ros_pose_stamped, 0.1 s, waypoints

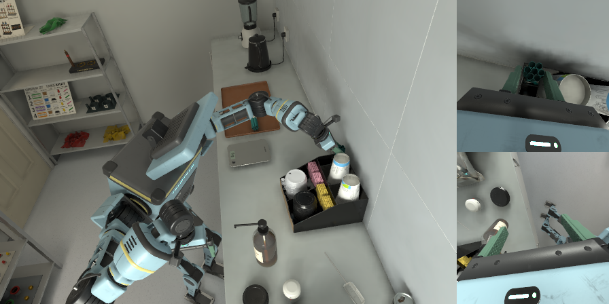R 381 -277 307, -1 0 -100, -86 -51 1, 109. L 669 410 207, 53 33 -78, 53 -85 0, 45. Base. Camera 793 -577 1165, -41 59 -69, 89 44 -15
right_pose: {position: {x: 0.3806, y: -0.2769, z: 0.3071}, orientation: {x: 0.869, y: -0.495, z: -0.004, w: 0.004}}
right_gripper: {position: 0.1089}
left_pose: {position: {x: 0.6685, y: 0.4103, z: 0.2075}, orientation: {x: -0.908, y: -0.259, z: -0.315, w: 0.091}}
left_gripper: {position: 0.0449}
base: {forward: 0.0000, left: 0.0000, turn_left: 0.000}

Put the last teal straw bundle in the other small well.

right_pose: {position: {x: 0.3802, y: -0.2767, z: 0.3075}, orientation: {x: 0.867, y: -0.499, z: -0.001, w: 0.001}}
left_pose: {position: {x: 0.6596, y: 0.4058, z: 0.2275}, orientation: {x: -0.907, y: -0.259, z: -0.319, w: 0.093}}
base: {forward: -0.0001, left: 0.0002, turn_left: 0.000}
